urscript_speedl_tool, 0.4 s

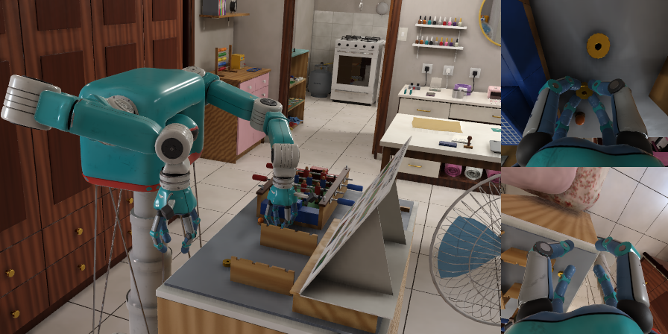R -134 508 957, 1 100 -1, -69 1 73, 45, tips 0 -29 123, 30 0 123, 0 29 123, -30 0 123. L 114 653 1356, 0 100 1, 36 1 -93, 19, tips 0 16 123, 16 0 122, 0 -16 123, -16 0 122. Base. Camera 675, 1 33 94, 100 -4 0

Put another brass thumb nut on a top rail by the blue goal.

speedl(in_tool([0.000, 0.000, 0.000, 0.00, 0.00, 0.00]), a=5) # right
rq_move(163) # right
set_thumb([0.000, 0.000, 0.000]) # right
set_index([0.000, 0.000, 0.000]) # right
set_middle([0.000, 0.000, 0.000]) # right
set_ring([0.000, 0.000, 0.000]) # right
speedl(in_tool([0.001, 0.000, -0.077, 0.00, 0.00, 0.00]), a=5) # left
rq_move(247) # left
set_thumb([0.000, 0.000, 0.000]) # left
set_index([0.000, 0.000, 0.000]) # left
set_middle([0.000, 0.000, 0.000]) # left
set_ring([-0.002, 0.000, 0.003]) # left
set_base([0.000, 0.000, 0.000])
